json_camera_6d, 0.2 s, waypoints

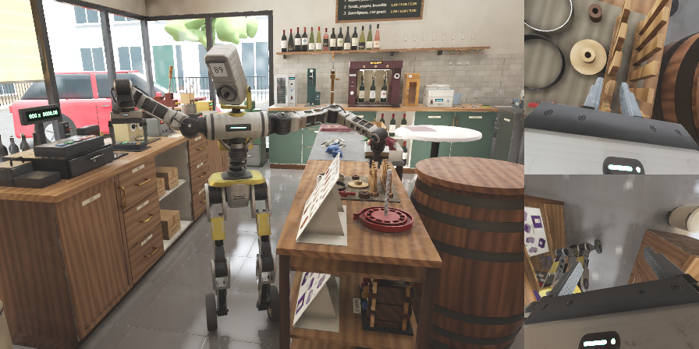R -520 -131 1438, 2 96 28, -98 7 -17, 110. L 576 -45 1868, 12 67 74, 98 4 -20, 30. Base. Camera 645, -2 -96 -28
{"right": {"position": [-0.520, -0.131, 1.438], "rotation": [0.182, 0.273, -0.945, -0.983, 0.070, -0.169], "gripper": 0.110}, "left": {"position": [0.576, -0.045, 1.868], "rotation": [0.167, -0.744, 0.647, 0.979, 0.044, -0.201], "gripper": 0.030}, "base": [0.000, 0.000, 0.000]}

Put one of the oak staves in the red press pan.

{"right": {"position": [-0.520, -0.130, 1.438], "rotation": [0.182, 0.273, -0.945, -0.983, 0.070, -0.169], "gripper": 0.110}, "left": {"position": [0.576, -0.035, 1.871], "rotation": [0.168, -0.741, 0.650, 0.978, 0.044, -0.204], "gripper": 0.030}, "base": [0.000, 0.000, 0.000]}
